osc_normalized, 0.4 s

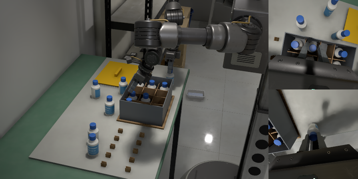R 397 -54 960, 0 0 -100, 2 -100 0, 26. L 528 212 974, 45 1 -89, 1 -100 0, 33. Base. Camera 140 1561 1824, 23 -82 -52, -96 -28 2

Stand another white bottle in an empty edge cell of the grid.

[0.012, 0.038, 0.428, -0.006, 0.005, -0.176, 0.70, 0.485, 0.177, 0.130, 0.009, 0.149, -0.175, -0.08, 0.000, 0.000, 0.000]
